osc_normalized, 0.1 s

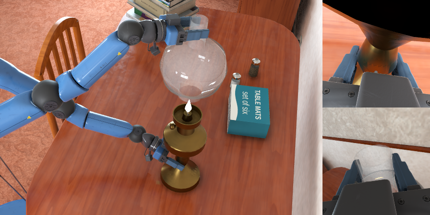R 870 21 1599, 95 28 -11, 29 -96 0, 56. L 870 16 940, 87 -40 -30, -42 -91 0, 61. Camera 679 -1097 2389, 5 70 -71, 100 -3 4

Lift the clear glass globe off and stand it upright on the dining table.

[-0.034, -0.035, 0.000, -0.004, 0.000, -0.014, -0.13, 0.000, 0.000, 0.000, 0.000, 0.000, 0.000, -0.09]
